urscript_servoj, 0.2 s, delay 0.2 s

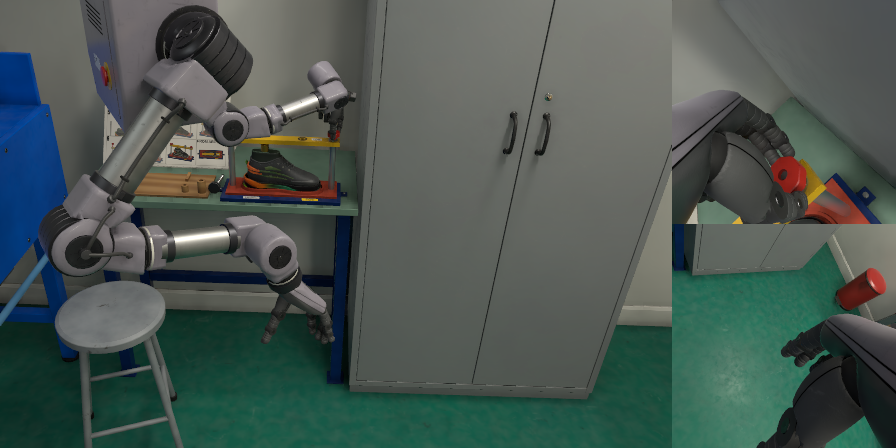R joints -50 6 130 0 -60 0, 143 -299 883, -28 -9 -96, 96 6 -29, 96, tips 15 -12 123, 26 105 124, 5 106 125, -16 106 122, -40 102 103. L joints 26 0 76 -28 -77 50, 602 345 993, 1 -1 -100, -65 -76 0, 33, tips 15 -23 124, 23 -70 125, 5 -71 125, -11 -40 66, -27 -38 60. Torso joints 599. Base. Camera -267 -1127 1691, 44 74 -51, 87 -50 4
servoj([-0.8788, 0.1052, 2.2745, -0.0011, -1.0398, -0.0004]) # right
rq_move(0) # right
set_thumb([0.015, -0.012, 0.123]) # right
set_index([0.026, 0.105, 0.124]) # right
set_middle([0.005, 0.106, 0.125]) # right
set_ring([-0.016, 0.106, 0.122]) # right
set_little([-0.040, 0.102, 0.103]) # right
servoj([0.4526, -0.0024, 1.3245, -0.4836, -1.3394, 0.8671]) # left
rq_move(167) # left
set_thumb([0.015, -0.023, 0.124]) # left
set_index([0.023, -0.070, 0.125]) # left
set_middle([0.005, -0.071, 0.125]) # left
set_ring([-0.011, -0.040, 0.066]) # left
set_little([-0.027, -0.038, 0.060]) # left
set_torso([0.599])
set_base([0.000, 0.000, 0.0000])

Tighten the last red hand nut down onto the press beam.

servoj([-0.8801, 0.1049, 2.2749, 0.0001, -1.0393, -0.0007]) # right
servoj([0.4243, 0.0265, 1.3822, -0.3741, -1.2992, 0.6802]) # left
rq_move(218) # left
set_thumb([0.016, -0.042, 0.120]) # left
set_index([0.021, -0.061, 0.123]) # left
set_middle([0.005, -0.060, 0.122]) # left
set_ring([-0.011, -0.040, 0.064]) # left
set_little([-0.027, -0.038, 0.058]) # left
set_base([0.000, 0.000, 0.0002])
